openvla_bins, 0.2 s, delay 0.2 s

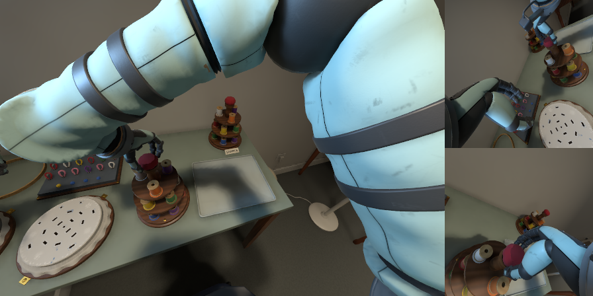R -184 31 367, -9 70 70, 36 -63 68, 42, tips 11 11 105, 21 66 105, 5 66 106. L -410 55 246, -8 70 71, -27 67 -69, 39, tips 12 -13 104, 20 -65 105, 5 -65 105. Base. Head -20 31. Camera 520, 9 -70 -71

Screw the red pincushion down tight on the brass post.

128 128 128 132 98 100 158 128 125 128 128 132 128 128 130 128 128 128 128 128 128 128 125 128 128 128 128 128 128 128 128 128 128 128 128 128 128
